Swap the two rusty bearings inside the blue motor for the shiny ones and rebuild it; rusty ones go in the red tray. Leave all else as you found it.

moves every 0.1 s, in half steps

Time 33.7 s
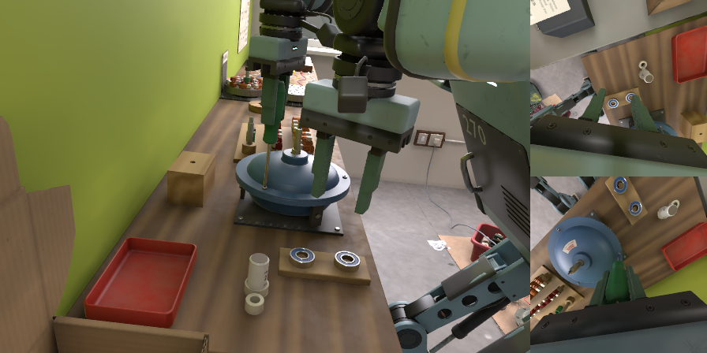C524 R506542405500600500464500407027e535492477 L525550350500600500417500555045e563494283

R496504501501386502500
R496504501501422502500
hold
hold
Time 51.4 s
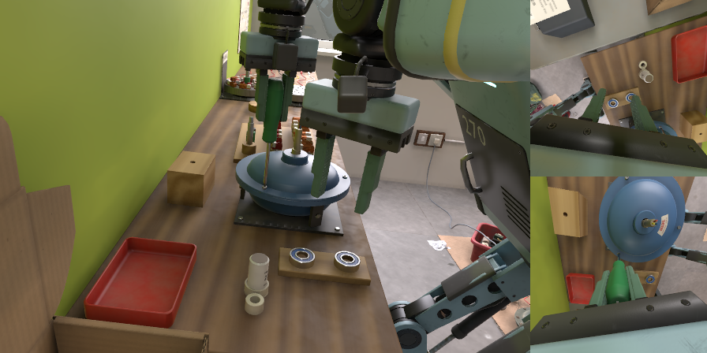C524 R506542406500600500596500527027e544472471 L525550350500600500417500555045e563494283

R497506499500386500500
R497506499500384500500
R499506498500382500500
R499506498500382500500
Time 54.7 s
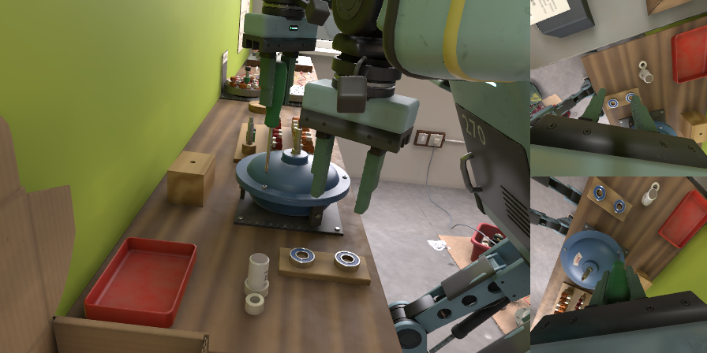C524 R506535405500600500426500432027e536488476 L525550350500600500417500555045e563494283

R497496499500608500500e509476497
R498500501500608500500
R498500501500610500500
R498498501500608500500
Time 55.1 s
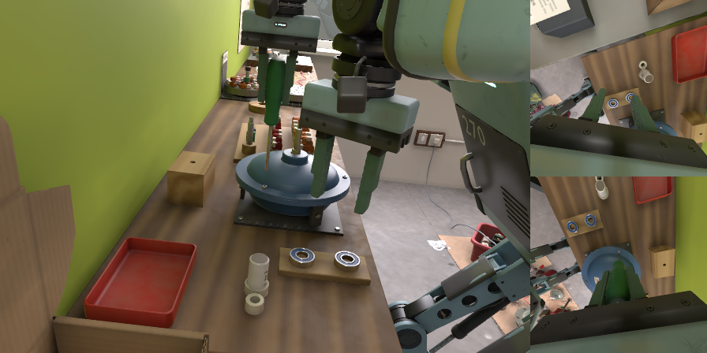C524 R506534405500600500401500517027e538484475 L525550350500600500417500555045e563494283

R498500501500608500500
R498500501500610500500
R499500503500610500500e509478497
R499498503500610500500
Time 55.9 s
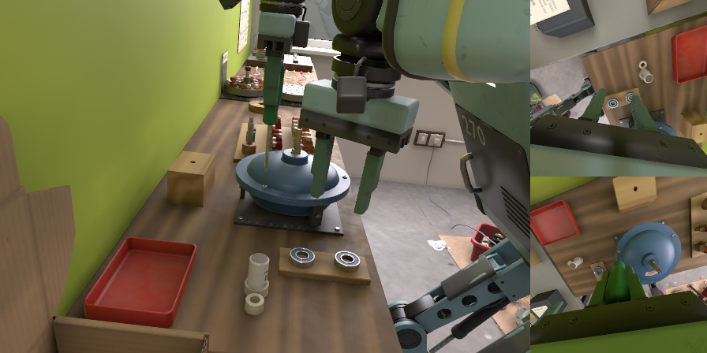C524 R505534406500600500512500599027e542475473 L525550350500600500417500555045e563494283

R503498501499610498500
R503500503499608498500
R501500502500606500500
R501500502500594500500e509486495
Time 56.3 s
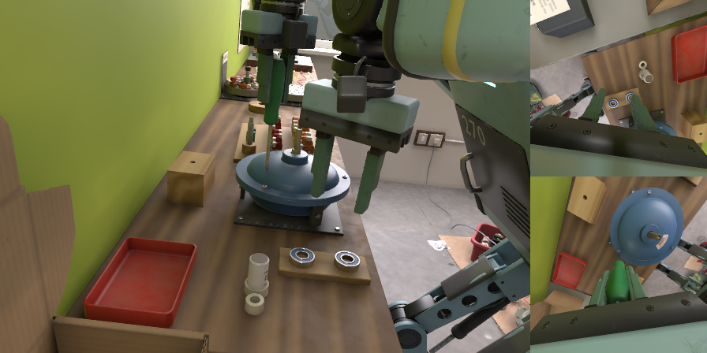C524 R506534406500600500580500560027e545470472 L525550350500600500417500555045e563494283

R501498502500578500500
R501500502500552500500
R500498500500528500500
R502500499500512500500
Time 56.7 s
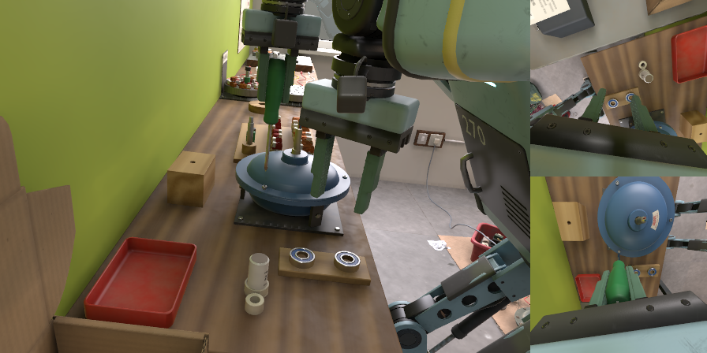C524 R506534406500600500599500513027e546468471 L525550350500600500417500555045e563494283

hold
R500500500
hold
R500504500
R502524499
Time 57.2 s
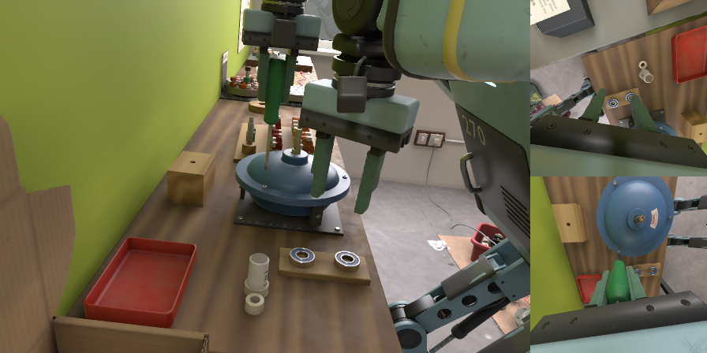C524 R506535406500600500599500512027e546468471 L525550350500600500417500555045e563494283

R502544499
R502540499
R500524500
R500510500500496500500
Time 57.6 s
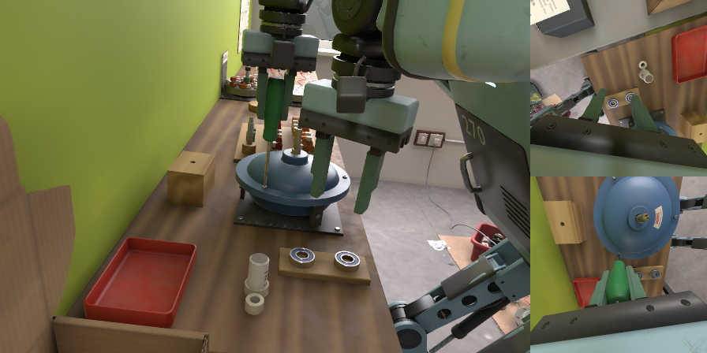C524 R506542406500600500599500512027e545471471 L525550350500600500417500555045e563494283

R500506500500482500500
R500506500500444500500
R498506501500406500500
R497506499499388498500
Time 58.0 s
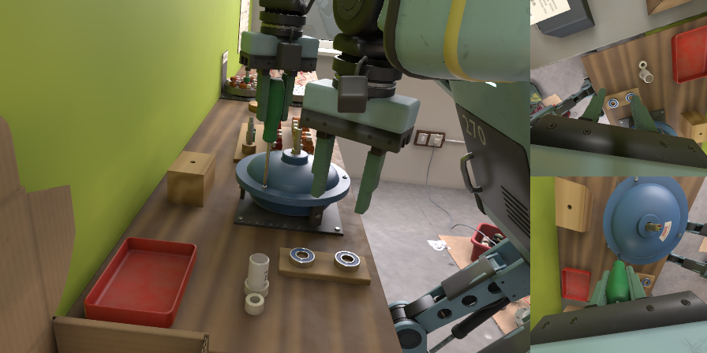C524 R506542406499600500588501548027e543474472 L525550350500600500417500555045e563494283

R497506499499384498500
R499506498500382500500
R499506498500384500500
R499506498500384500500
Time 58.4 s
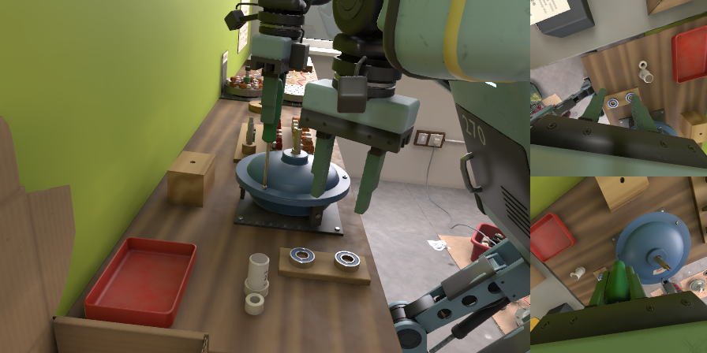C524 R506542406499600500532500595027e539480474 L525550350500600500417500555045e563494283

R499506498499382498500
R501506497499382498500
R502506499499382498500e491522505
R502506499500382500500
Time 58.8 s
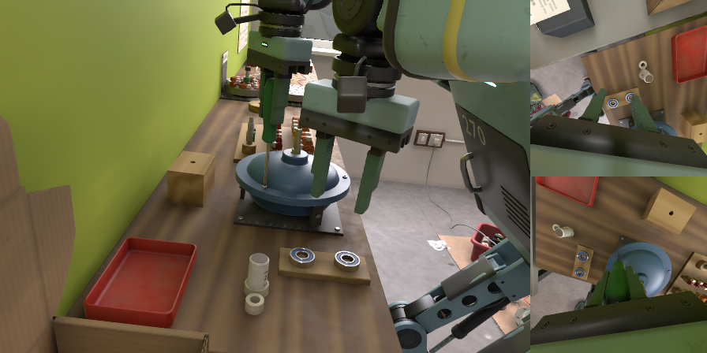C524 R505542405500600500440499580027e537485475 L525550350500600500417500555045e563494283

R502506499500382500500
R502506499499382498500
R501506502499384498500
R501506502499384498500e493520504
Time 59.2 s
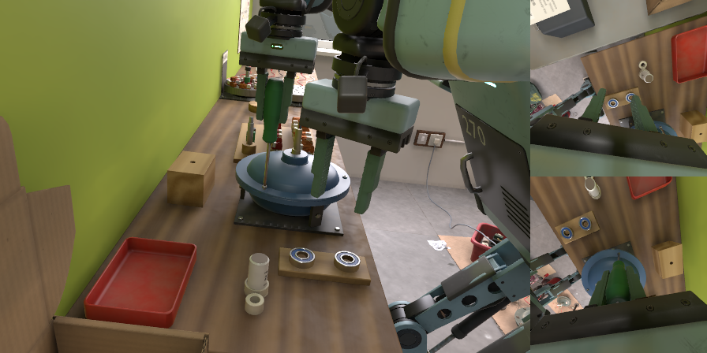C524 R506542405500600500400500508027e535490476 L525550350500600500417500555045e563494283

R501506502500382500500
R501506502500382500500
R501506502500382500500
R499506503502382499500
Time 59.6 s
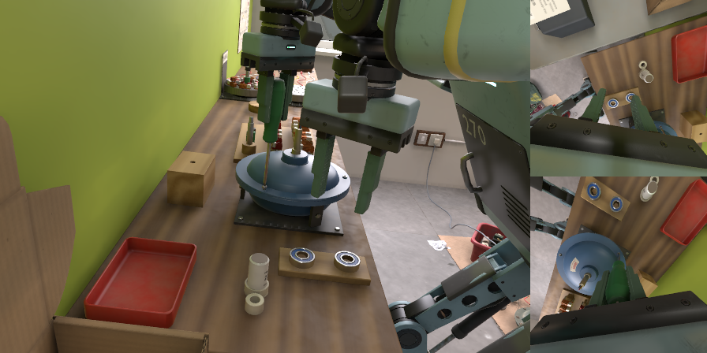C524 R506542405500600500430499429027e534493477 L525550350500600500417500555045e563494283

R499506503502384499500e496516501
R498506501500382500500
R496506501500382500500
R496506501500384500500
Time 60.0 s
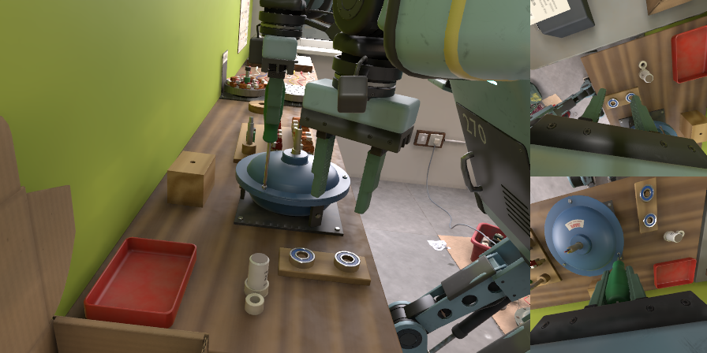C524 R506542405500600500507500400027e533496477 L525550350500600500417500555045e563494283

R498506501500390500500
R498506501498430501500
R498506501498472501500
Re501496504
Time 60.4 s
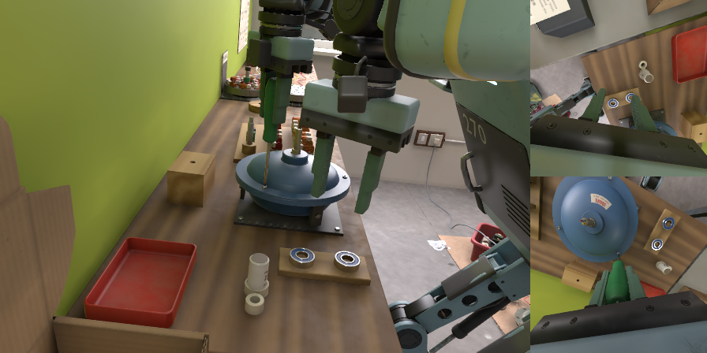C524 R506542406501600500556500417027e533498477 L525550350500600500417500555045e563494283

hold
hold
R498496501
R498486501500502500500
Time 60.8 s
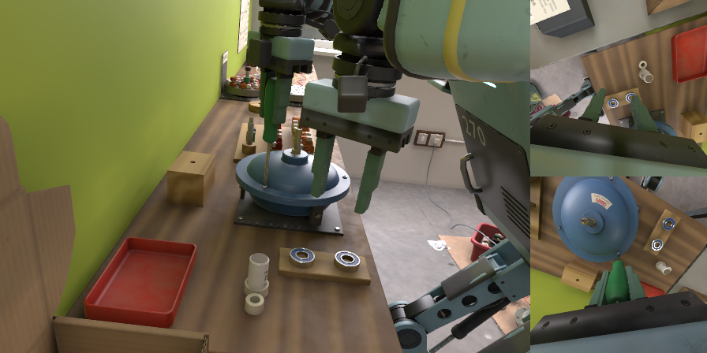C524 R506542406501600500557500418027e533497477 L525550350500600500417500555045e563494283

R499476498500514500500
R505472496501528502500
R515470493501550502500
R523470488500572500500
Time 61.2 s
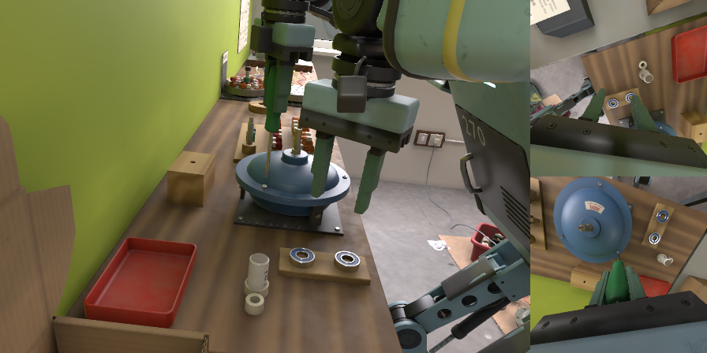C524 R507536405500600500538500407027e534494476 L525550350500600500417500555045e563494283

R534478482499588498500
R543490477499596498500
R548496480500598500500e509472495
R549498483500598500500e510470499
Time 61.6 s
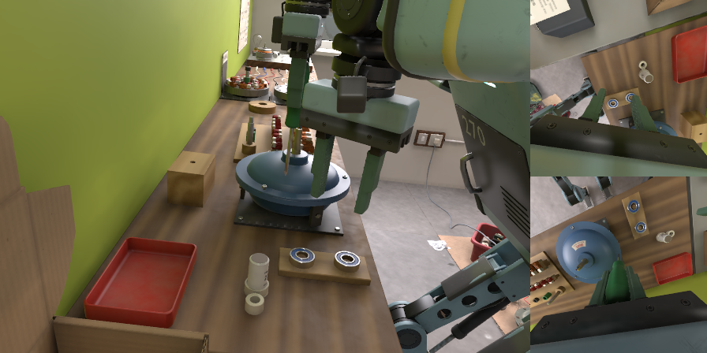C524 R516533401500600500471500404027e536489474 L525550350500600500417500555045e563494283

R551498493500598500500e510472505
R551500502499600498500e510474511
R549498509499602498500e514466516
R553498512499602498500
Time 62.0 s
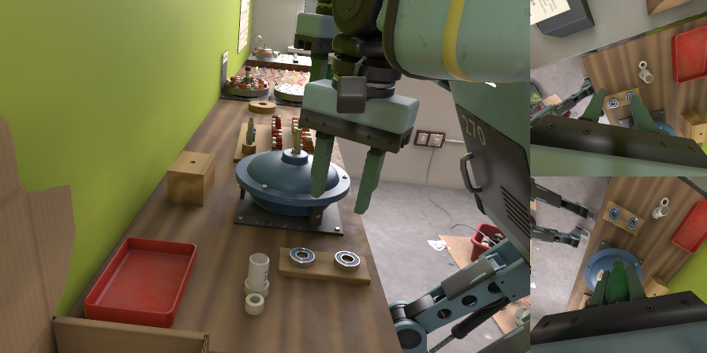C524 R527533400500600500414500449027e538482477 L525550350500600500417500555045e563494283

R551500519500602500500
R547500526502604499500
R543498534501606497500e525456532
R540498537499604498500e531452536
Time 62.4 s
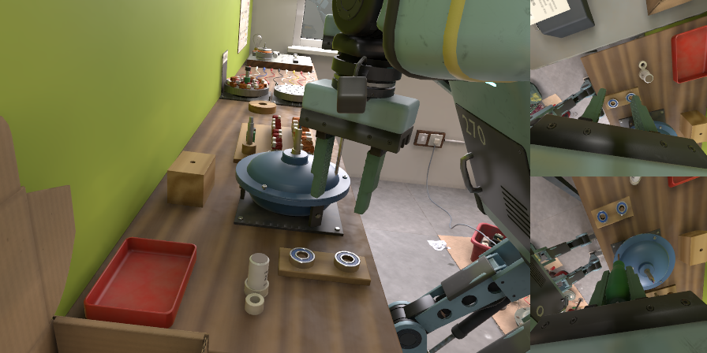C524 R537533406500600500403500523027e543474482 L525550350500600500417500555045e563494283

R533498542500604500500
R528500545500604500500
R521500550502604499500e519486549
R516500554501604497500e496526556
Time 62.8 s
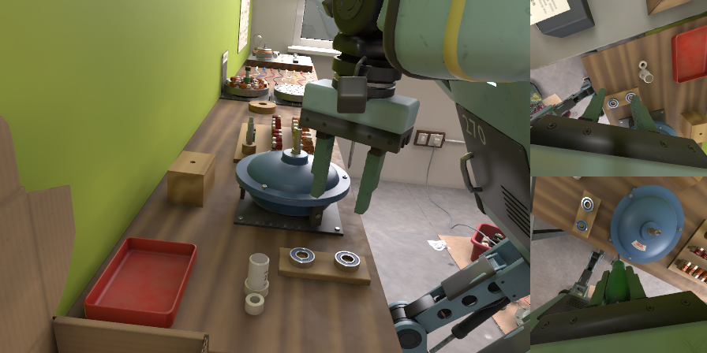C524 R543533414500600500438500579027e549466492 L525550350500600500417500555045e563494283

R508502550501592497500e489538554
R504502543500576500500e494530544
R505504528500552500500e499516530
R503506516502530499500
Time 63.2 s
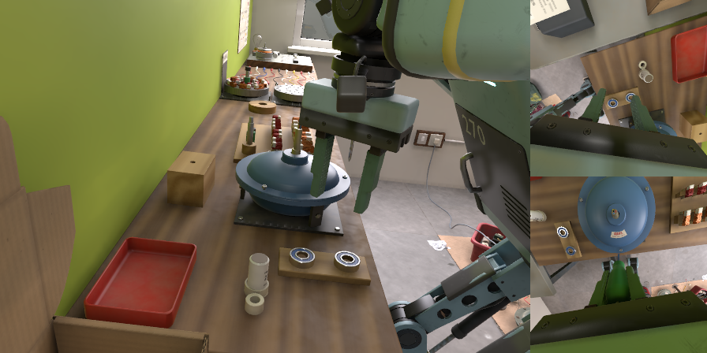C524 R545534424500600499500501600027e548473502 L525550351500600500417500555045e563494283

R502506506502514499500
R501504502
hold
hold
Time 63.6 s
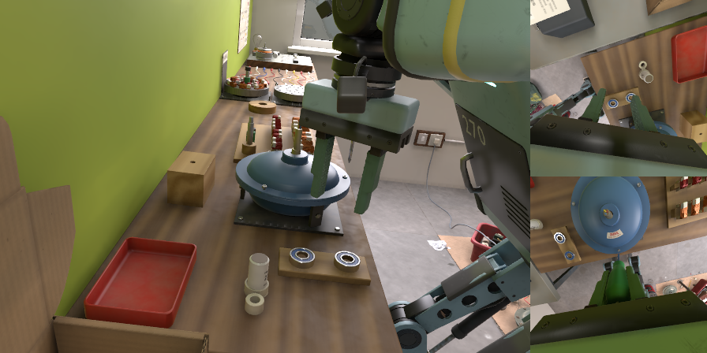C524 R545535425500600500506500600027e548473502 L525550350500600500417500555045e563494283

hold
R496512501
R494526502500502500500
R494532502
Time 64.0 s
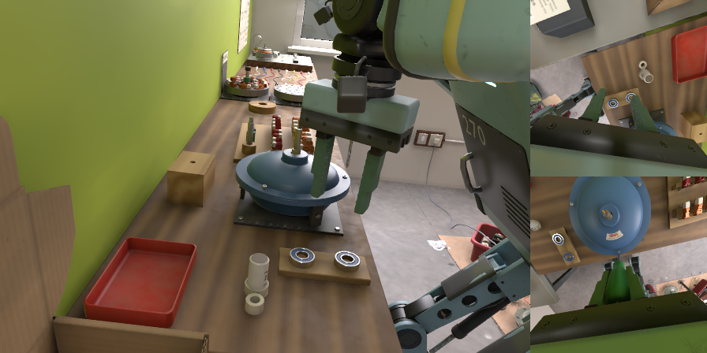C524 R545538426500600500506500600027e547474502 L525550350500600500417500555045e563494283

R498528501500502500500
R500522500
R500516500
R500510500500494500500
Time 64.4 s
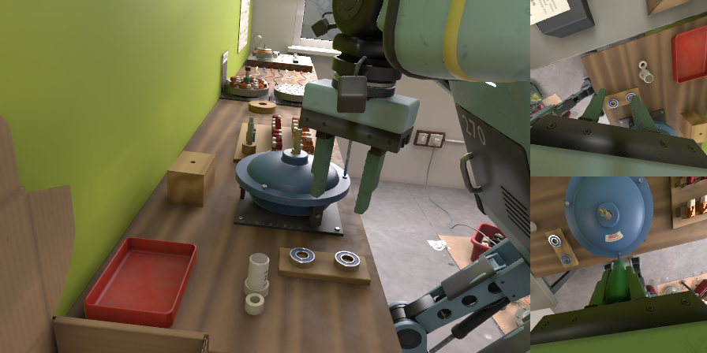C524 R544543426500600500507500600027e546476502 L525550350500600500417500555045e563494283

R500508500500482500500
R500504500501446502500
R500504500499408503500e488526502
R499504498498390501500
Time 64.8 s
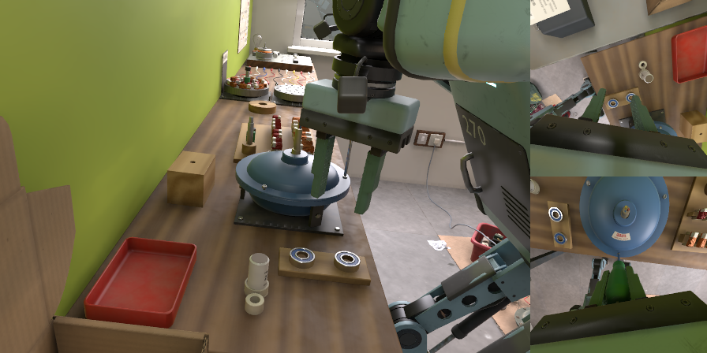C524 R544543425500600500470500595027e544480502 L525550350500600500417500555045e563494283

R499504498500386500500
R501504497500386500500e485532499
R502504499498386501500
R502504499498384501500
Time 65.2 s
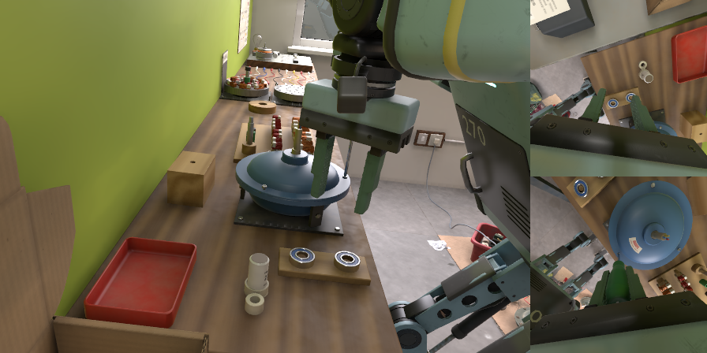C524 R545543425500600500409500542027e541486502 L525550350500600500417500555045e563494283

R503504501500384500500e487532500
R503504501500386500500
R503504501500386500500
R503504501500384500500e491528499
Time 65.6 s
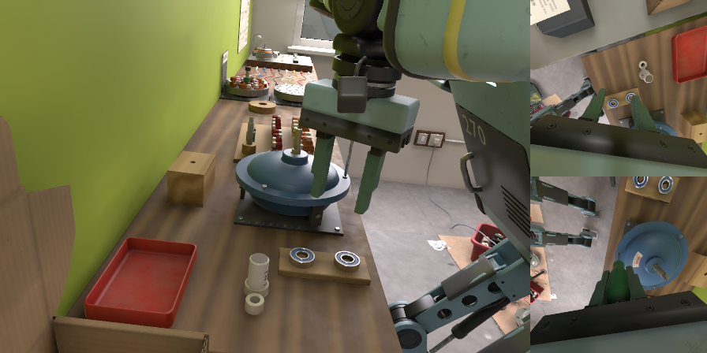C524 R545543425500600500413500450027e539493502 L525550350500600500417500555045e563494283

R501504502500384500500
R501504502500386500500
R501504504500384500500e492528496
R501504504500384500500
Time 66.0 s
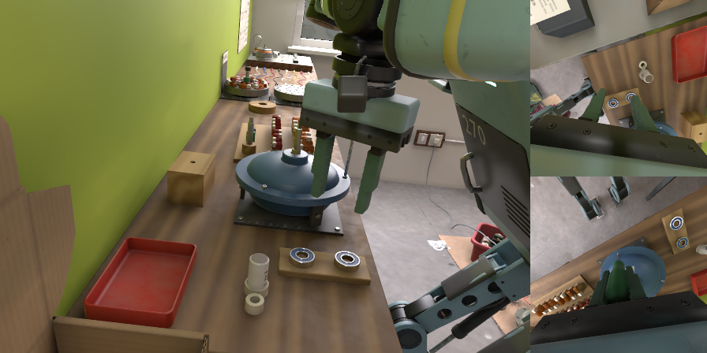C524 R545543426500600500480500402027e537499501 L525550350500600500417500555045e563494283

R501504504500392500500
R501504502500434500500
R500506500502474499500
hold
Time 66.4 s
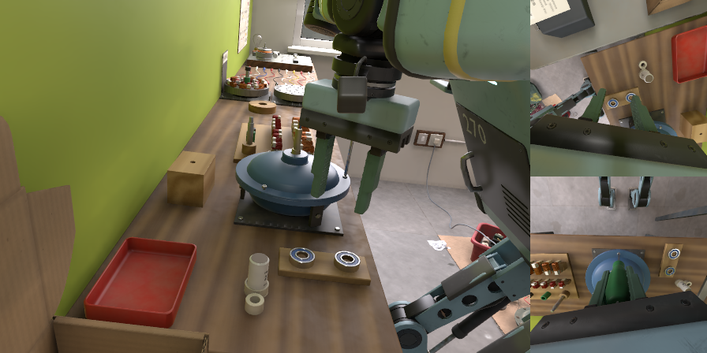C524 R545543426500600500520500402027e536502501 L525550350500600500417500555045e563494283

hold
R501494502
R501486502499508498500
R500478500499546498500e507472502
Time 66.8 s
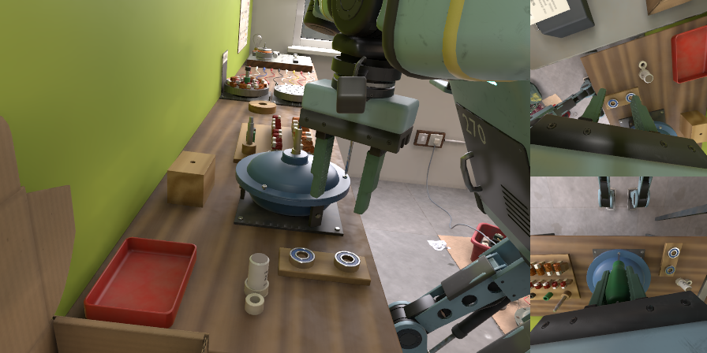C524 R546541426500600500514500401027e536502501 L525550350500600500417500555045e563494283

R499478498500586500500e509460503
R499480498502606499500e511458501
R499482498500608500500e511462502
R497482499500608500500e513462500
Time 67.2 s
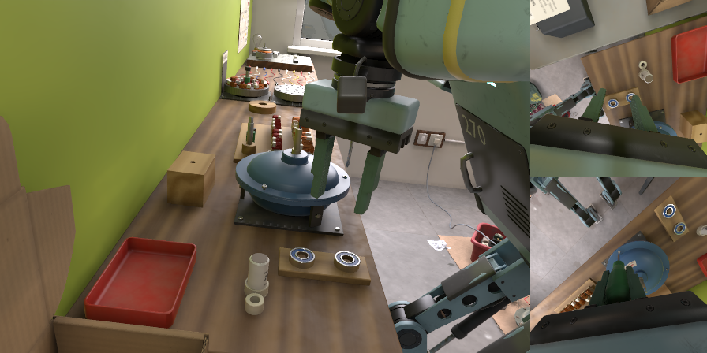C524 R545537425500600500442500419027e538493502 L525550350500600500417500555045e563494283

R497482499500608500500e515458501
R499490498500610500500 L500500500
R497496499500610500500
R497498499500610500500
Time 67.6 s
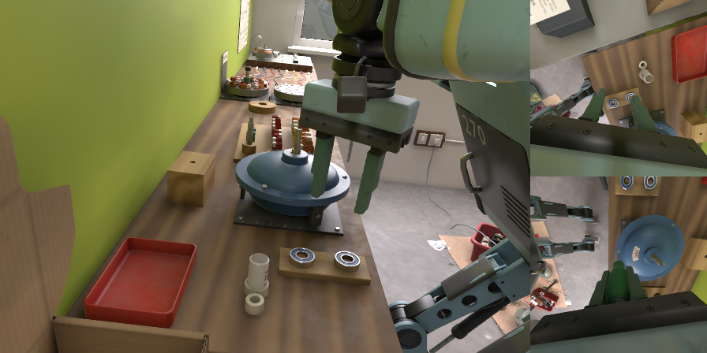C524 R545535425500600500403500477027e541486502 L525550350500600500417500555045e563494283

R496500499500608500500e517464501
R498500501500608500500
R498498501499608498500
R499498503499610498500e519466500
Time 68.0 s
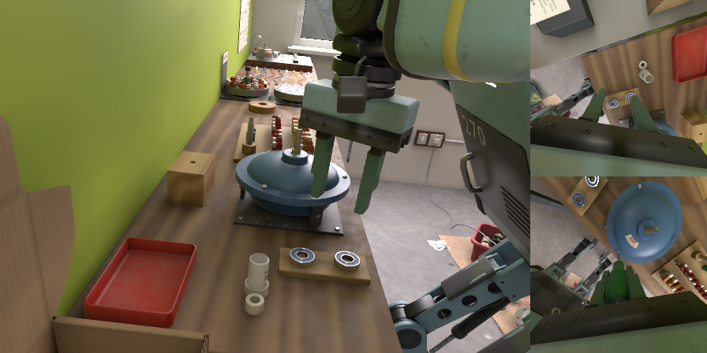C524 R544535425500600500422500562027e545479502 L525550350500600500417500555045e563494283

R497500503502610499500
R499500503502610499500
R500500500500608500500e524462496
R501498502500608500500
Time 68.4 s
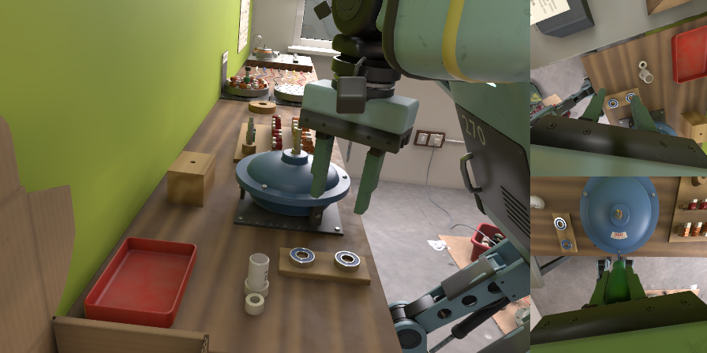C524 R544535426500600500491500600027e549471502 L525550350500600500417500555045e563494283

R501498502500608500500
R501500502500610500500e528460490
R501500502502610499500
R501498502502610499500
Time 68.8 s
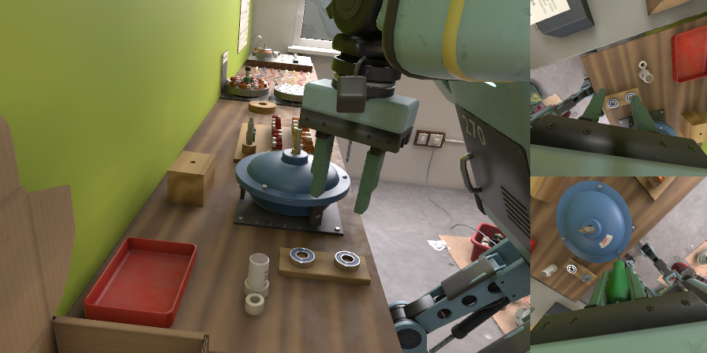C524 R544535426500600500559500581027e555462500 L525550350500600500417500555045e563494283

R501498502500606500500
R501500502500594500500e512486498
R503500501499576498500e492510507
R500500500499552498500e486516509
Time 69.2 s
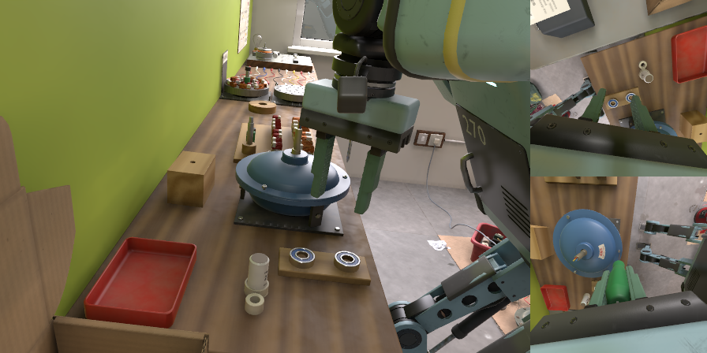C524 R545535426500600500598500520027e558459499 L525550350500600500417500555045e563494283

R500500500500530500500e491512505
R500498500500512500500
R500500500500504500500
R500500500
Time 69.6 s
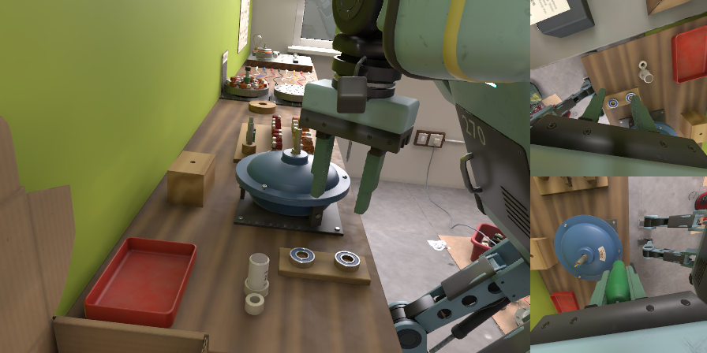C524 R545535426500600500599500511027e557461500 L525550350500600500417500555045e563494283

hold
R500504500
R502524499500502500500
R504544499500504500500
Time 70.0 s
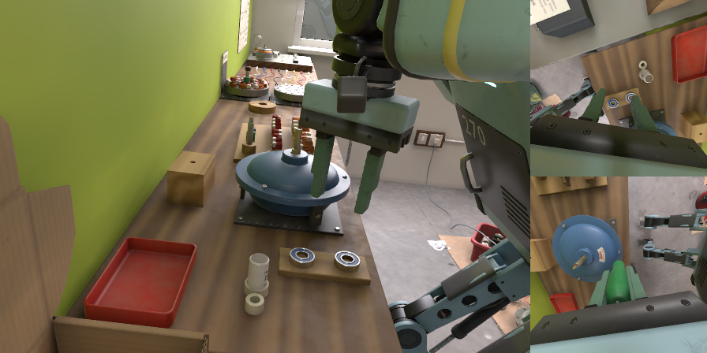C524 R545537426500600500599500510027e556461500 L525550350500600500417500555045e563494283

R502540499
R500522500
R500510500500496500500
R500506500500482500500
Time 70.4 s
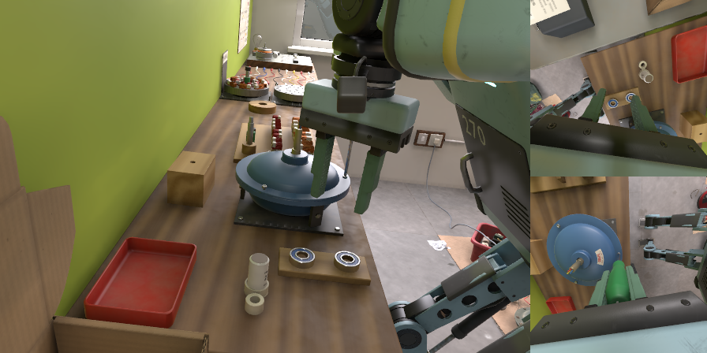C524 R545543426500600500599500512027e554463499 L525550350500600500417500555045e563494283

R500506500500444500500
R499506498500406500500
R499506498500386500500e459564516
R499506498500382500500
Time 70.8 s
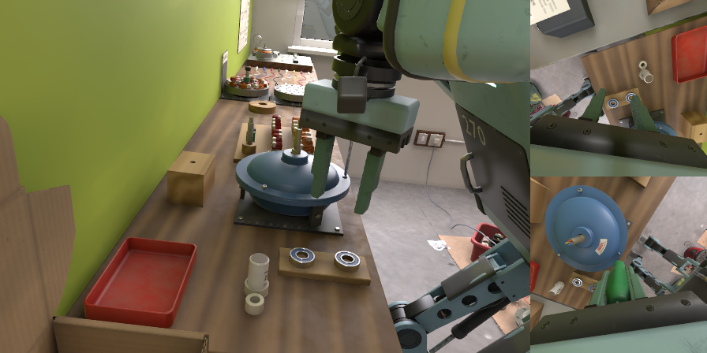C524 R545543426499600501570500572027e549470500 L525550350500600500417500555045e563494283

R497506499499380498500
R497506499499382498500
R500506500497382499500
R500506500497380499500
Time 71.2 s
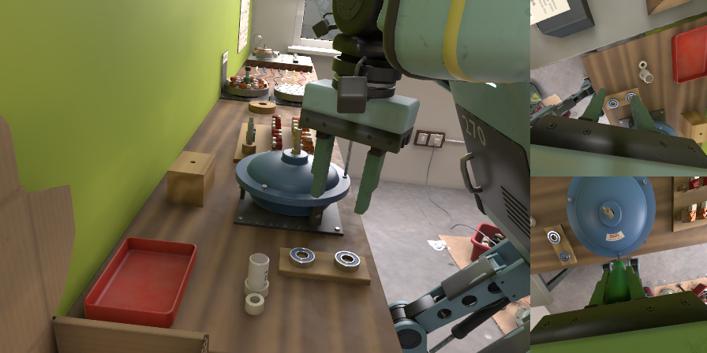C524 R545543425500600500491500600027e544480502 L525550350500600500417500555045e563494283

R502506499500380500500e484534501
R501506497500380500500
R502506499500380500500
R500506500499382498500e487534500
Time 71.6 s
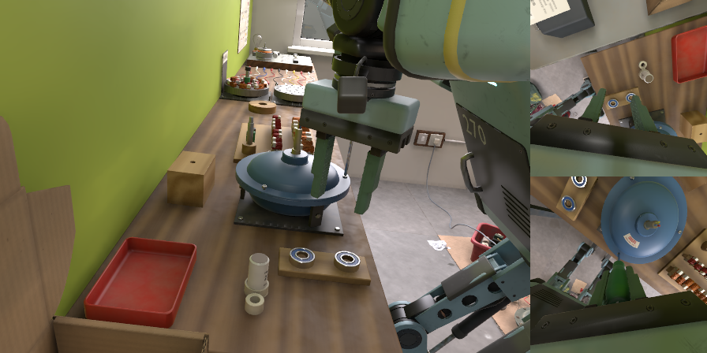C524 R545543425499600500424499565027e541488502 L525550350500600500417500555045e563494283

R501506502499388498500e494520500
R501506502500390500500
R503506501500388500500e492524501
R501506502500384500500
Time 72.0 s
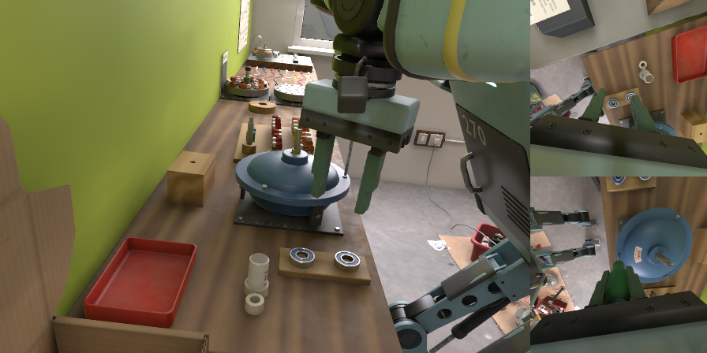C524 R545543425500600500402500478027e539492502 L525550350500600500417500555045e563494283

R501506502500382500500
R499506503500382500500e491530499
R499506503500382500500
R498506501500380500500
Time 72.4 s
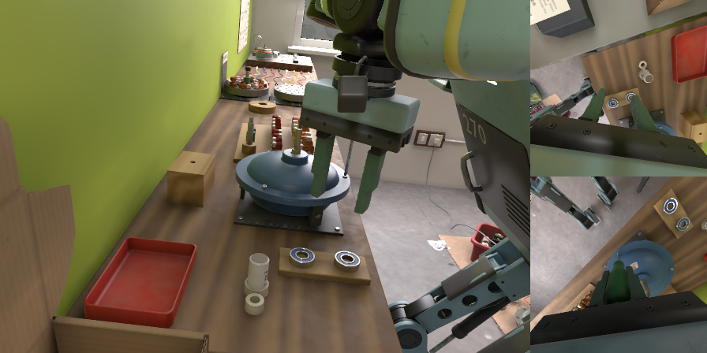C524 R545543425500600500453500411027e537498502 L525550350500600500417500555045e563494283

R498506501501380502500
R498506501498384501500e495524497
R498506501498420501500
R498506501
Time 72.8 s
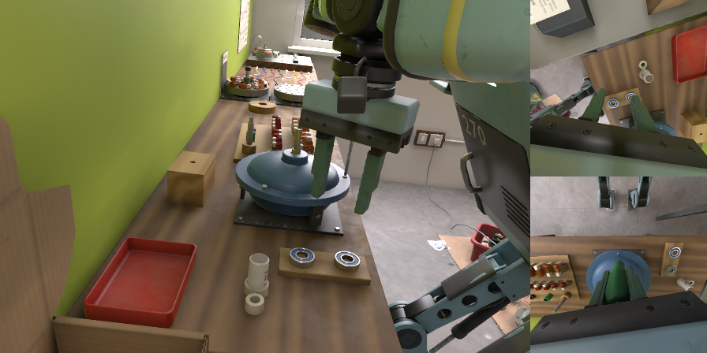C524 R545543426501600500517500401027e536502501 L525550351500600500417500555045e563494283

R498506501499492503500
hold
hold
R497498499500500500500
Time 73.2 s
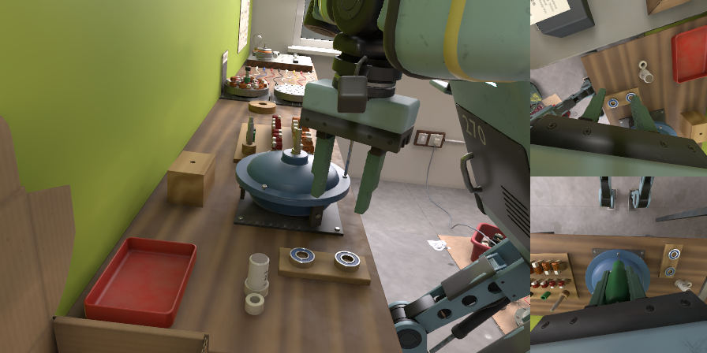C524 R545543426500600500520500402027e536503501 L525550350500600500417500555045e563494283

R497488499500504500500
R499480498500536500500
R502478499500578500500
R502480499500602500500
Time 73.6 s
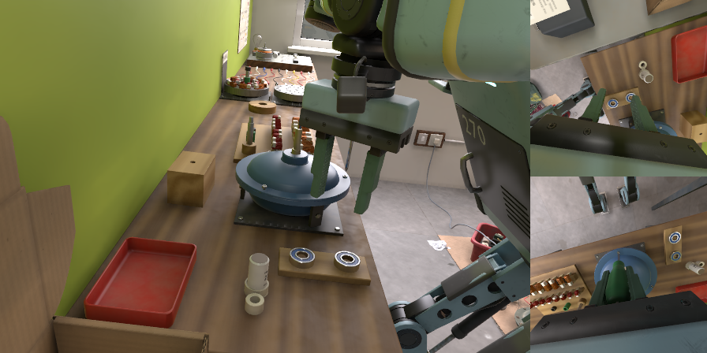C524 R545539425500600500482500402027e537499500 L525550350500600500417500555045e563494283

R502480499500610500500e512458504
R502482499500610500500e514456504
R502482499502608499500e515456506
R499488498500608500500e515460499
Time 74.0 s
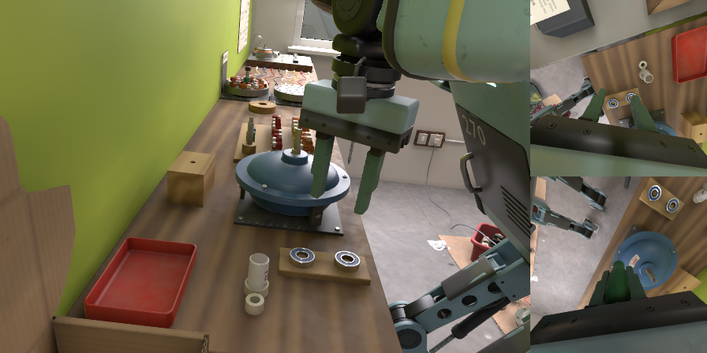C524 R546535425500600500417500445027e539491501 L525550350500600500417500555045e563494283

R497494499500608500500e514466504
R497500499500610500500
R497500499500610500500
R498498501500608500500e518464502
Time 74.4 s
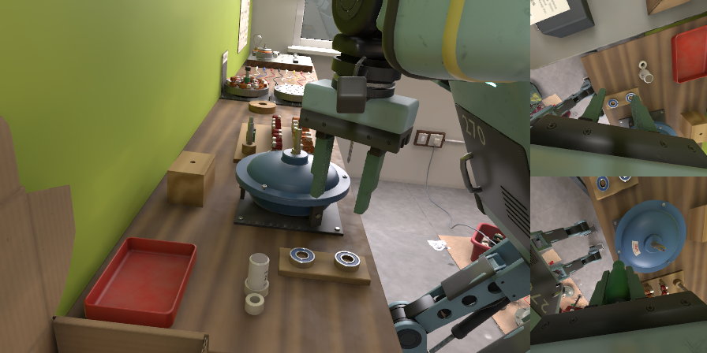C524 R545535425500600500403500523027e542484502 L525550350500600500417500555045e563494283

R499498503502608499500
R496500501500610500500
R498500501500610500500e519464500
R499500503500610500500
